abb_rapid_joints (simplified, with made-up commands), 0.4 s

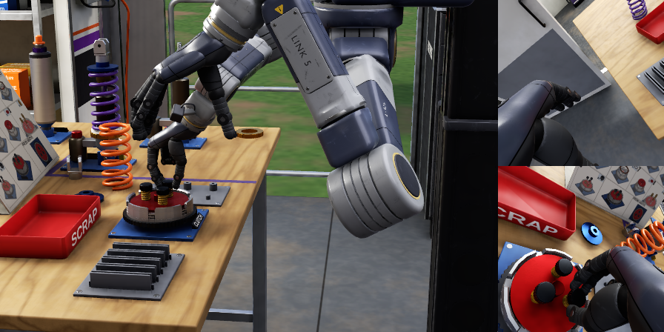R joints 39 73 -107 110 31 -86 100, 463 -137 87, 0 0 -100, 94 -34 0, 18, tips 15 29 125, 24 62 126, 6 63 126, -10 40 66, -21 39 59. L joints -86 -66 145 126 86 -112 16, 305 369 328, 0 0 -100, -100 0 0, 96, tips 15 12 123, 21 -106 124, 4 -106 125, -13 -107 122, -28 -104 102. Torso joints 561. Base. Camera 61 1433 603, 14 -95 -29, -99 -15 -1
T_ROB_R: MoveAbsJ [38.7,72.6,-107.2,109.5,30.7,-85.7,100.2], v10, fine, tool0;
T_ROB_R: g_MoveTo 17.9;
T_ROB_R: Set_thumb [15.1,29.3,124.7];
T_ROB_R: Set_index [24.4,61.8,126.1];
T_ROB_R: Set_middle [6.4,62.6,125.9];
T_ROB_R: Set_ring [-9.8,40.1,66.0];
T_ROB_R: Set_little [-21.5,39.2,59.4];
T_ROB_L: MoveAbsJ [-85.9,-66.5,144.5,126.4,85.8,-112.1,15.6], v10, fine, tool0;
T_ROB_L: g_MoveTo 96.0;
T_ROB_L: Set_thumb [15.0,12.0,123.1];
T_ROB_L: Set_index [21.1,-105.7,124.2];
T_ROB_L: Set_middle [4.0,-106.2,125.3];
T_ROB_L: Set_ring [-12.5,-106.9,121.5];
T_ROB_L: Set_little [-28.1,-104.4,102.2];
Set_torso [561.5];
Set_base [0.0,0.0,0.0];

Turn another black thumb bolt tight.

T_ROB_R: MoveAbsJ [34.9,70.0,-104.8,107.2,30.7,-93.5,107.3], v40, fine, tool0;
T_ROB_R: g_MoveTo 0.7;
T_ROB_R: Set_thumb [18.5,61.6,111.3];
T_ROB_R: Set_index [21.3,45.5,119.4];
T_ROB_R: Set_middle [5.5,48.1,118.1];
T_ROB_R: Set_ring [-9.8,40.1,60.6];
T_ROB_R: Set_little [-20.2,39.7,55.2];
T_ROB_L: MoveAbsJ [-85.8,-66.3,144.4,126.4,85.6,-112.1,15.4], v10, fine, tool0;
Set_torso [562.4];
